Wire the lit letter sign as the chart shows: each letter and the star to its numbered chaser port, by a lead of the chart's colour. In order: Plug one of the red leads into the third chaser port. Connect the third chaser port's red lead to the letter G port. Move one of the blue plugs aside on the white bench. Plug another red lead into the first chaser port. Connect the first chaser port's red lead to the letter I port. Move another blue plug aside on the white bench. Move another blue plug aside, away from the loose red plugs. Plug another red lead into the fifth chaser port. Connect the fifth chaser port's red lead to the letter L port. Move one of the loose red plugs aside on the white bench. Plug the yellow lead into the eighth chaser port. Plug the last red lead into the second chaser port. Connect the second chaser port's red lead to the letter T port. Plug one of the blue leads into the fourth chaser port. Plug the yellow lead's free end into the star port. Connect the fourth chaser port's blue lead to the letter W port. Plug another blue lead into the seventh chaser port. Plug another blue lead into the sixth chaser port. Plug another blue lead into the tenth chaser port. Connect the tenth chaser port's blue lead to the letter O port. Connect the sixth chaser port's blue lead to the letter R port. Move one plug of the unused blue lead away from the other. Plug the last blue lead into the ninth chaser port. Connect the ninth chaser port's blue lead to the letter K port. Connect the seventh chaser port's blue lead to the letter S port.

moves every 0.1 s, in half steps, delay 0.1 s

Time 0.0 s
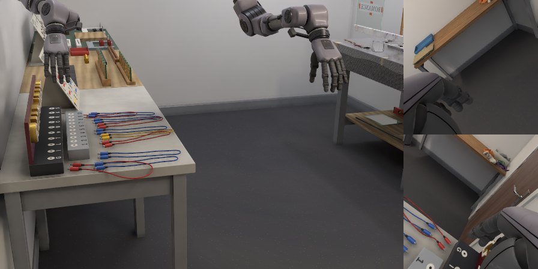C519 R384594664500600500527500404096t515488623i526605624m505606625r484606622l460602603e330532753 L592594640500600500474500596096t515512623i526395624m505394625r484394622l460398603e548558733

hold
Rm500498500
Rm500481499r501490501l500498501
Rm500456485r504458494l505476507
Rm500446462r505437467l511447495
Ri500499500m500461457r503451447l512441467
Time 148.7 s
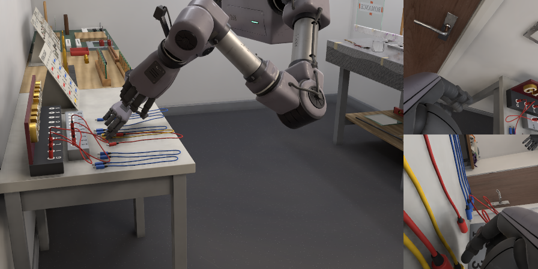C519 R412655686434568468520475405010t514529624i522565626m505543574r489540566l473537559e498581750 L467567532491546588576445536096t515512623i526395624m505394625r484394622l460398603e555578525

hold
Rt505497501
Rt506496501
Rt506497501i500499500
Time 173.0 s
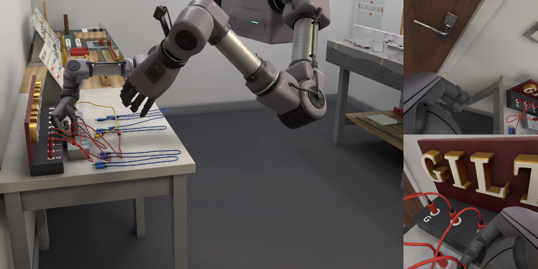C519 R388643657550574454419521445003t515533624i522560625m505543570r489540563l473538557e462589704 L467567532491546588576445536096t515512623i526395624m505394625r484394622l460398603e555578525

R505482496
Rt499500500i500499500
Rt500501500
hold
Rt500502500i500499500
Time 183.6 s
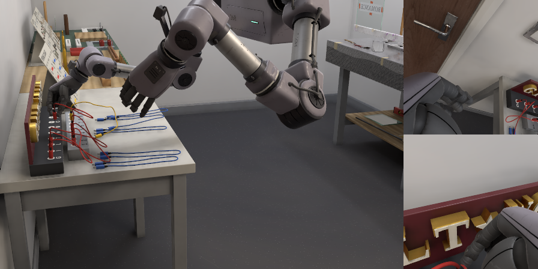C519 R373628664488585448411514543000t511536625i521557626m505545565r488542557l472540552e480600700 L467567532491546588576445536096t515512623i526395624m505394625r484394622l460398603e555578525

R484556502475504501500
R492548503481504501500
R497540503487504499500
R501524502494502500500t503507498i500493498
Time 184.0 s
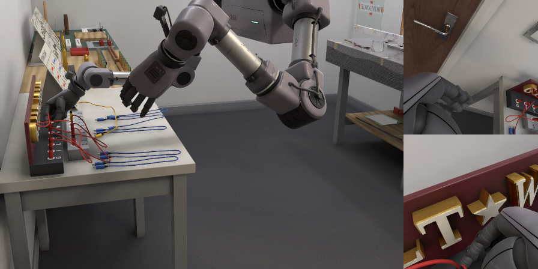C519 R369638664487574435412522542000t511536625i521557626m505545565r488542557l472540552e478599703 L467567532491546588575445536096t515512623i526395624m505394625r484394622l460398603e555578525

Rt503505499i500495499m500500501r500499501l500500501
Rr500499502l500499501
R500500500500500500500i500494498m500499502r500499502l500499502
Rr500500502
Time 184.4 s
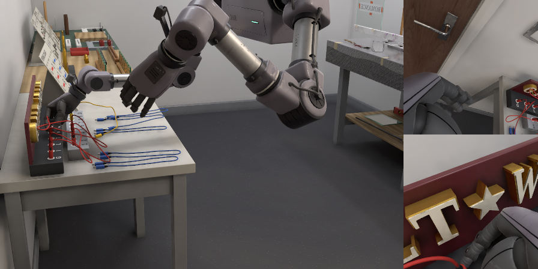C519 R369640664486573433412522542000t512536625i521558626m505545566r488541559l473539553e479599703 L467567532491546588576445536096t515512623i526395624m505394625r484394622l460398603e555578525

hold
hold
hold
R499506503493500498500
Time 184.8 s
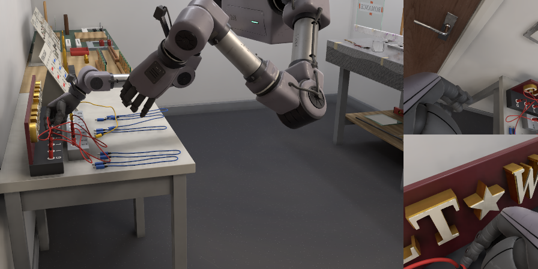C519 R369640664486573433412522542000t512536625i521557626m505544567r488542560l473539554e479599703 L467567532491546588576445536096t515512623i526395624m505394625r484394622l460398603e555578525

R500510504489500498500t502508497i500493497
R500510504491500499500t502509497m500500499r500500499l500500499
R501508502r500500498
R500508500m500501498l500501498
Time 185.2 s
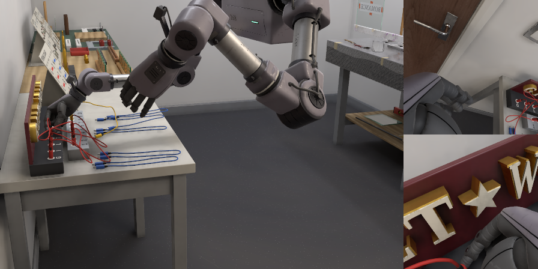C519 R369642664487569429412525541000t512537624i521557626m505544567r488542560l473539554e478599704 L467567532491546588576445536096t515512623i526395624m505394625r484394622l460398603e555578525

R500508500i499492498
R500508500
R503510501
R503512501i499491497m500500499r500501499
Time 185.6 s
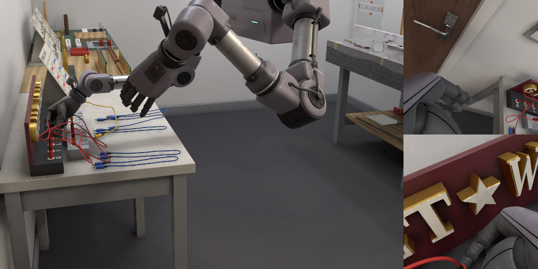C519 R369643664487569429412525541000t512537624i521557626m505545565r488542558l472540552e479599704 L467567532491546588576445536096t515512623i526395624m505394625r484394622l460398603e555578525

R504512500t502511497i499490496r500501498l500500499
R504512500t502512496i499489495m500500498
Rt502514495i499488495
Rt502516495i499487495
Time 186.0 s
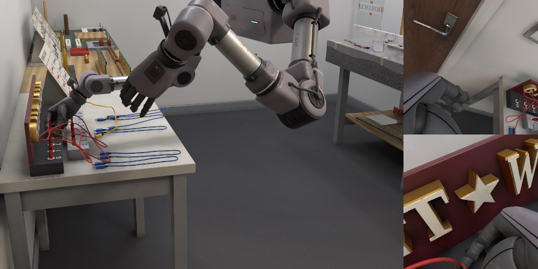C519 R369644664487569429412525541000t512536624i521556625m505545564r488543557l472540552e479599704 L467567532491546588576445536096t515512623i526395624m505394625r484394622l460398603e555578525

Rt503518494i499486494l500501499
Rt502513496i499489496
R504506499t501504499i500496499l500499500
R502504499t501499500i500501500l500499501
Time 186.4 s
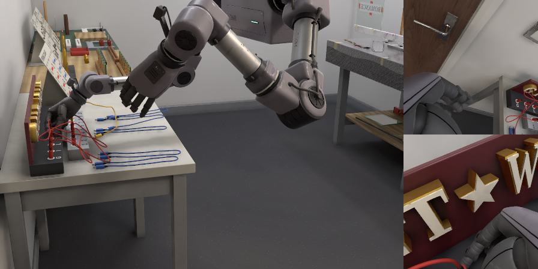C519 R369644664487569429412525541000t511537624i521556625m505545563r488543556l472540551e479599704 L467567532491546588576445536096t515512623i526395624m505394625r484394622l460398603e555578525

R500498500
R500488500t500499500i500501500
R499476496506500500500t500499500i500501500
R499470492511500502500t500497500i500502500
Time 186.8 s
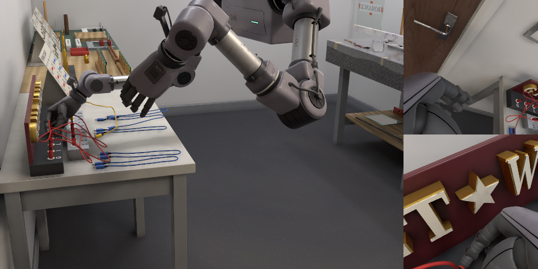C519 R369642664487570429412525541002t511535624i521558626m505545563r488543556l472540552e479599704 L467567532491546588576445536096t515512623i526395624m505394625r484394622l460398603e555578525

R499478492509500501500
Rm500500501
Rt502500500i500501500m500499505r500498505l500499504
Rt503500500m500500506r500498506
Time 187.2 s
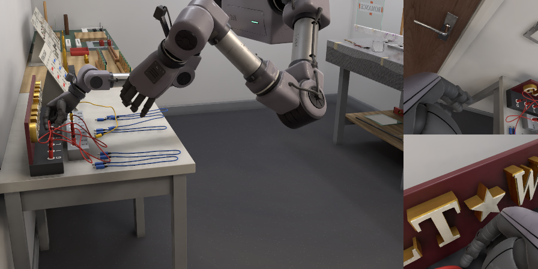C519 R369639663487573433412523542005t511532624i522560626m505545563r488543556l472540552e478599703 L467567532491546588576445536096t515512623i526395624m505394625r484394622l460398603e555578525

Rt503503500i500498500m500499510r500498509l500498507
Rt502502500i500499500
R502498499t502510498i499491497m500500503r500500502l500500502
Rt501501500i500498500m500500501r500500501l500500501
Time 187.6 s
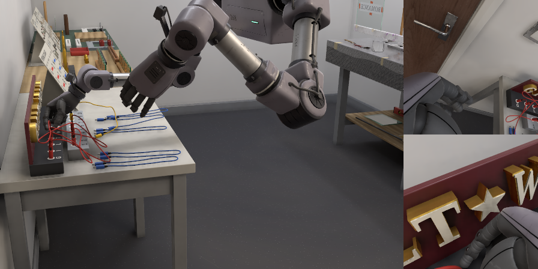C519 R369639663487573433412523542001t515534624i521558625m505543574r489540566l473537559e478599703 L467567532491546588576445536096t515512623i526395624m505394625r484394622l460398603e555578525

Rt500502500i500498500
Rt501512496i499489495m500500498r500500498l500500499
R500502500t503524490i498477488m500500497r500500497l500500497
R500506500i498479490m500500497r500500497
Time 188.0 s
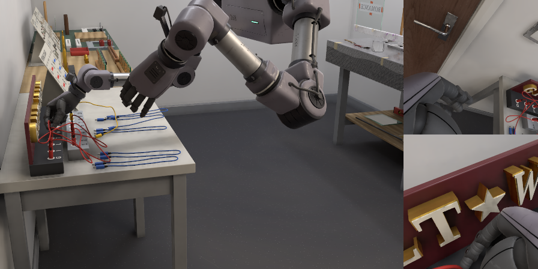C519 R369639663487573433412523542000t515539623i521554624m505543573r489540565l473538559e479599703 L467567532491546588576445536096t515512623i526395624m505394625r484394622l460398603e555578525

R503512501t503519492i498482491m500500497r500500497l500500498
R504518500t504517493i499484492m500500497r500500497l500500498
R509524501502500499500t504516494i499486493m500500497r500500497l500500498
R511528502t503513495i499488494m500500497r500500497l500500498
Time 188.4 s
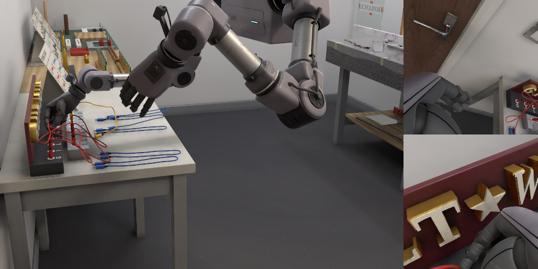C519 R369640663486573433412522542000t513540623i521552624m505543569r489540561l473537556e479599703 L467567532491546588576445536096t515512623i526395624m505394625r484394622l460398603e555578525

R511530502t503513496i499489496m500500497r500501497l500501498
R511528500t503512496i499489496m500500497l500501498
R513532500m500500497r500501498l500501498
Rt501508498i499494498m500501498r500501499
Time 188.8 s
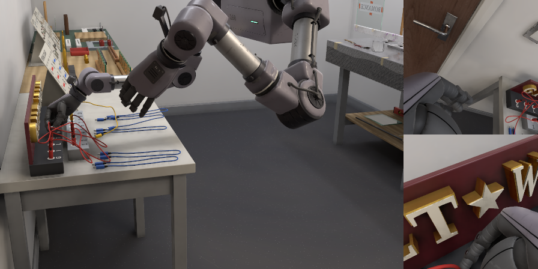C519 R369641664485573433412521542000t515539623i521553624m505543565r488541558l473538553e480600703 L467567532491546588576445536096t515512623i526395624m505394625r484394622l460398603e555578525

Rt501505499i500497499m500501500r500501500l500501500
Rm500501502r500501501
Rm500500502r500500502
R512526498l500500501
R507514495t499502499i500500499m500499502r500499502l500499502
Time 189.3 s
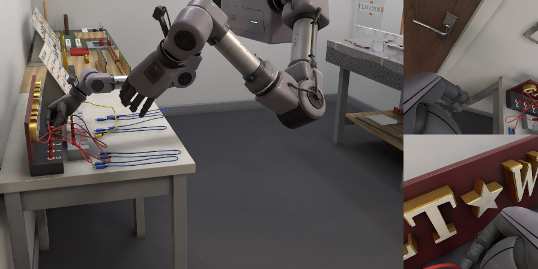C519 R369641664485572433412521542000t516538624i521553624m505544565r488542558l472539553e480600703 L467567532491546588576445536096t515512623i526395624m505394625r484394622l460398603e555578525

R502502495t499496500i501507501m500499505r500499505l500499504
R503490508t499491500i501510501m500499507r500498507l500499505
R506478521502496499500t500491501i501510502m500500506r500499505l500499505
R507458525507488502500t500494501
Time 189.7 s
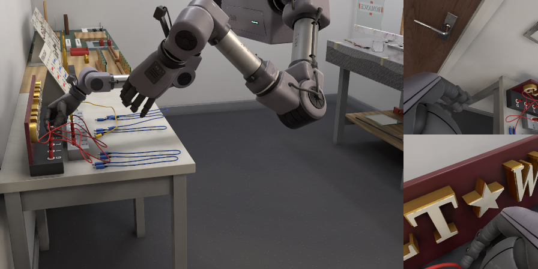C519 R370640664487573433412522542002t515534624i522559625m505543571r489540563l473538557e479600704 L467567531491546588575445536096t515512623i526395624m505394625r484394622l460398603e555578525

R509444518511478502500i500502500
R522450502518464504500
R541466489524452506500
R555480482526446507500
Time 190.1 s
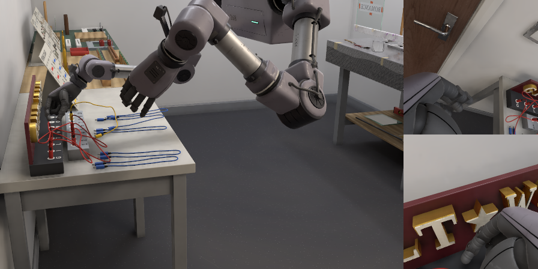C519 R373631668495578438406518530011t515528625i522564625m505543574r489540566l473538560e478597711 L467567532491546588576445536096t515512623i526395624m505394625r484394622l460398603e555578525

R556488479525444510500
R559490480521442511500
R561490480521442511500
R565494478520442514500
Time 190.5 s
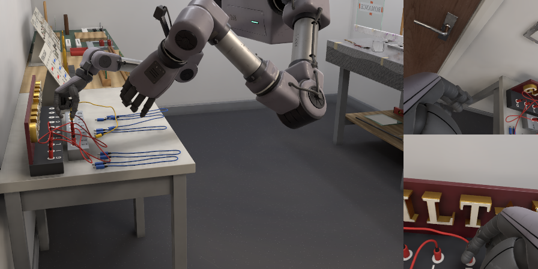C519 R383628665508588452400509499011t515528625i522564625m505543574r489540566l473538560e481597715 L467567532491546588576445536096t515512623i526395624m505394625r484394622l460398603e555578525

R564496477518442515500
R565496478514442516500
R566494478513442517500
R568498477513442519500
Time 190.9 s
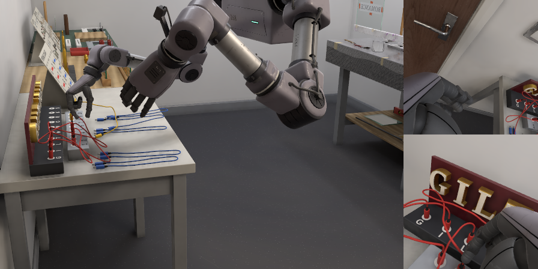C519 R398627661515595473411501455011t515528625i522564625m505543574r489540566l473538560e486598718 L467567532491546588576445536096t515512623i526395624m505394625r484394622l460398603e555578525

R568498477511442519500
R567498480508442523500
R568500481506444523500
R570500481505444524500
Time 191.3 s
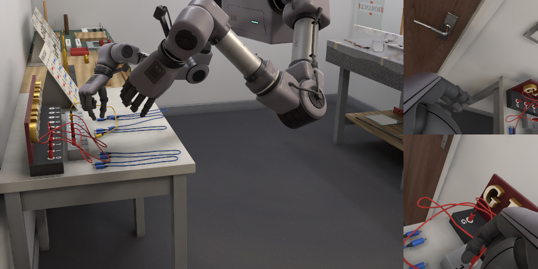C519 R412626657508599486437495422011t515528625i522564625m505543574r489540566l473538560e492600720 L467567532491546588576445536096t515512623i526395624m505394625r484394622l460398603e555578525

R571500478503444525500
R570502481501446525500
R570504483500446528500
R573506484498446529500
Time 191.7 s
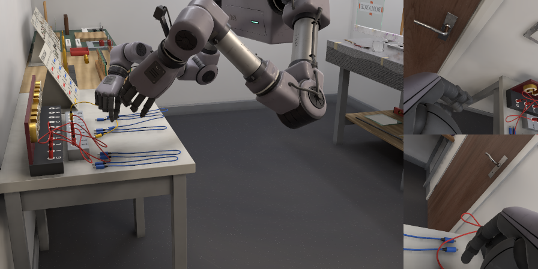C519 R425626654496599490469489405011t515528625i522564625m505543574r489540566l473538560e501601721 L467567532491546588576445536096t515512623i526395624m505394625r484394622l460398603e555578525

R573506484497446531500
R571508485497448531500
R571512485495450532500
R572516486491450533500
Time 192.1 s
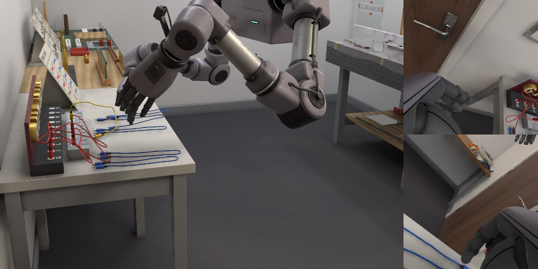C519 R441627650476596483515486402011t515528625i522564625m505543574r489540566l473538560e512602722 L467567532491546588576445536096t515512623i526395624m505394625r484394622l460398603e555578525

R571520489489450534500
R569522490488452536500
R568528488486454537500
R566536488485458535500
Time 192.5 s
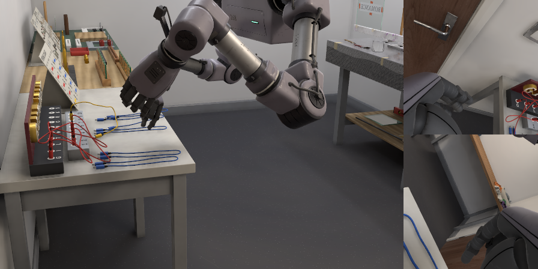C519 R455631646462586466551488415011t515528625i522564625m505543574r489540566l473538560e526601723 L467567532491546588576445536096t515512623i526395624m505394625r484394622l460398603e555578525

R559544491486462533500
R547550494489468528500
R538556494491474522500
R524552495493484515500
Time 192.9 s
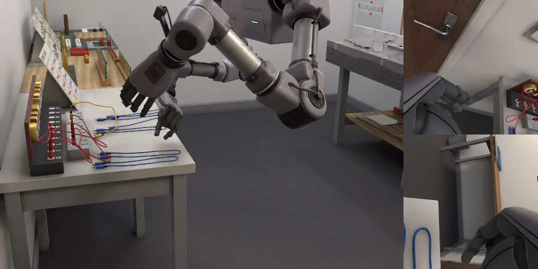C519 R467639643455572447574496433011t515528625i522564625m505543574r489540566l473538560e539598722 L467567532491546588576445536096t515512623i526395624m505394625r484394622l460398603e555578525

R512548498496492508500
R504546500
R500542500
R500536500500500500500
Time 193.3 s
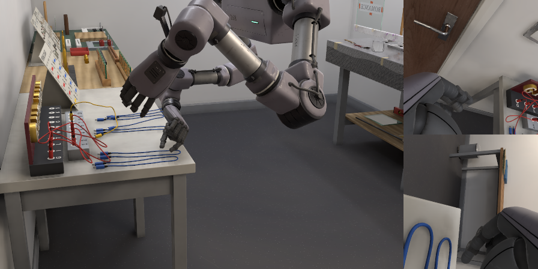C519 R470649643454566441579500439011t515528625i522564625m505543574r489540566l473538560e542598719 L467567532491546588576445536096t515512623i526395624m505394625r484394622l460398603e555578525

R503526501
R512514504
R527506509
R546504515
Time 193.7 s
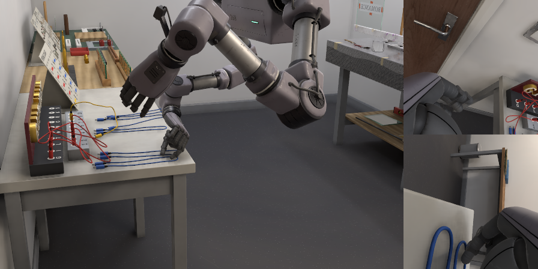C519 R471655643454566440579500439010t515528625i522564625m505543574r489540566l473538560e542599718 L467567532491546588576445536096t515512623i526395624m505394625r484394622l460398603e555578525

R558504519
R565504521
R568504522i500504502
R563506521i501505502
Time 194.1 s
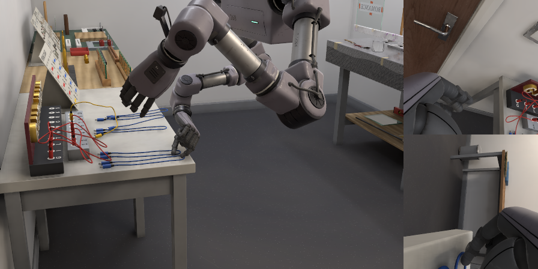C519 R481655646454566441579500439009t515528625i522561624m505543574r489540566l473538560e551594721 L467567532491546588576445536096t515512623i526395624m505394625r484394622l460398603e555578525

R556508518i501506502
R546512515i501507502
R533504509i500501500
R512488504t501501500i500498499
